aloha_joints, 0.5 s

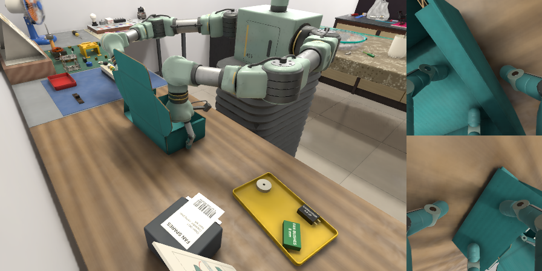R joints 82 52 -84 80 -84 87 83, 540 -241 42, -3 62 -78, -4 78 62, 74, tips 0 -45 146, 39 22 146, -39 21 147. L joints 91 20 -95 87 -120 102 127, 532 68 17, 0 -2 -100, -4 100 -2, 73, tips 0 45 147, 39 -22 147, -38 -22 147. Torso joints 246. Base. Camera 874 622 512, -50 -63 -60, -79 62 1
[1.591, 0.355, -1.658, 1.521, -2.097, 1.779, 2.225, 0.52, 0.000, 0.045, 0.147, 0.039, -0.022, 0.147, -0.038, -0.022, 0.147, 1.424, 0.915, -1.466, 1.397, -1.474, 1.527, 1.448, 0.52, 0.000, -0.045, 0.146, 0.039, 0.022, 0.146, -0.039, 0.021, 0.147, 0.246, 0.000, 0.000, 0.000]

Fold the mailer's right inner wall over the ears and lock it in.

[1.580, 0.342, -1.676, 1.512, -2.109, 1.775, 2.231, 0.57, 0.000, 0.044, 0.146, 0.038, -0.028, 0.148, -0.042, -0.029, 0.148, 1.381, 0.886, -1.437, 1.421, -1.372, 1.438, 1.485, 0.52, 0.000, -0.045, 0.146, 0.039, 0.023, 0.146, -0.039, 0.024, 0.147, 0.242, 0.000, 0.000, 0.000]
